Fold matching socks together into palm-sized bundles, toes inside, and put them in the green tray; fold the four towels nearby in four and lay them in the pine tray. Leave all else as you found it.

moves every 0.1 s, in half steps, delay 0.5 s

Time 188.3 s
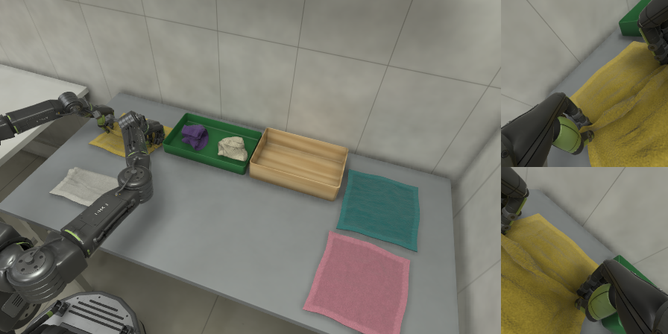C548 R408743496500600502528498596003t515529624i520547625m502546625r487547621l472549609e426692399 L361741515501600502453502412000t516469623i521454624m506454624r487453622l472451609e294690440

R500468494500500500500t504536485 L498470494
R500472492 L496470495t503467485
R500472494498500501500m503491494 L497472497498500501500
R501474496 L499476496
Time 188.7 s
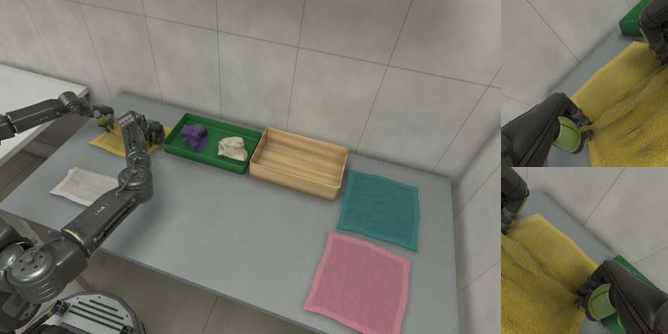C548 R408743496500600501528499596003t515529624i521547624m502547626r487547621l472549609e426691398 L361741515501600501453502412000t516468624i521453625m503455624r487453622l472451609e294690440

R499484498 L499484496
R499492498
hold
R501498496
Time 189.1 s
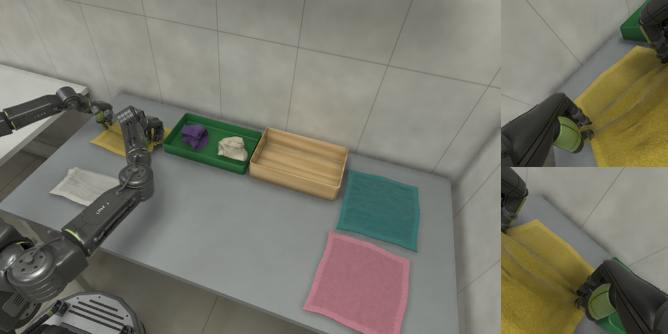C548 R408737495500600501528499596003t515529624i521547624m502547626r487547621l472549609e428689398 L361735515500600501453501412000t516467624i521452625m503455624r487453622l472451609e294687440

hold
hold
R501480496 L498480494
R500462494 L498460492
